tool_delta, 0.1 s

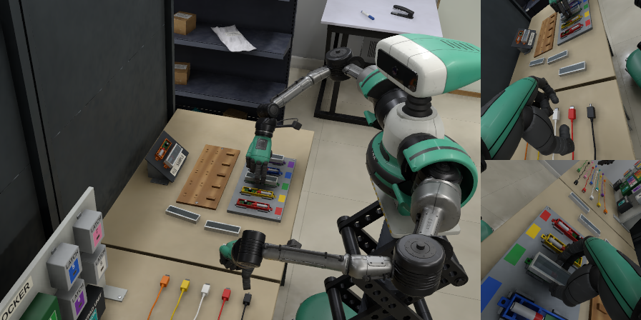R 130 1075 1434, -1 100 -3, -21 -4 -98, 25, tips 15 26 124, 23 66 124, 6 66 124, -10 43 56, -22 41 51. L 59 988 916, 0 100 0, 21 0 -98, 25, tips 16 -19 106, 16 -74 108, 7 -44 74, -10 -40 66, -21 -39 59. Base. Camera 1946, 3 57 82, 100 -6 0

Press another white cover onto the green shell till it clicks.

R500498503501501500486t503530489i499487496m499487496r500500500l500500500 L498499500500500500501t500501500i500500500m500500500r500500500l500500500 B500500500
